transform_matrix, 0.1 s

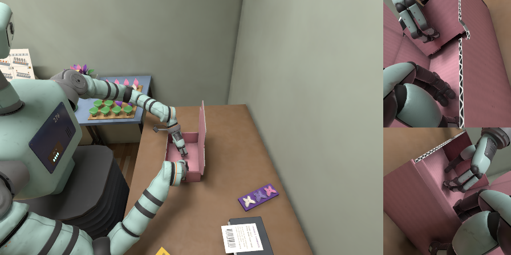R 472 16 44, 27 1 -96, 10 99 4, 23, tips 13 24 103, 18 58 104, 4 60 104. L 458 165 16, 9 1 -100, -48 88 -3, 25, tips 12 -20 104, 18 -59 105, 3 -58 105. Base. Camera 477 -419 725, 4 73 -68, 100 -7 -1
right matrix: -0.959 0.102 0.266 0.472 0.108 0.994 0.010 0.016 -0.263 0.038 -0.964 0.044; gripper: 0.023; thumb: 0.013 0.024 0.103; index: 0.018 0.058 0.104; middle: 0.004 0.060 0.104
left matrix: -0.874 -0.477 0.089 0.458 -0.478 0.878 0.012 0.165 -0.084 -0.032 -0.996 0.016; gripper: 0.025; thumb: 0.012 -0.020 0.104; index: 0.018 -0.059 0.105; middle: 0.003 -0.058 0.105
base: 0.000 0.000 0.000

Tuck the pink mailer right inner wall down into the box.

right matrix: -0.956 0.119 0.268 0.473 0.104 0.992 -0.071 0.016 -0.275 -0.040 -0.961 0.040; gripper: 0.005; thumb: 0.014 0.029 0.102; index: 0.018 0.052 0.103; middle: 0.004 0.057 0.104
left matrix: -0.875 -0.477 0.090 0.457 -0.478 0.878 0.003 0.166 -0.080 -0.040 -0.996 0.007; gripper: 0.028; thumb: 0.016 -0.018 0.105
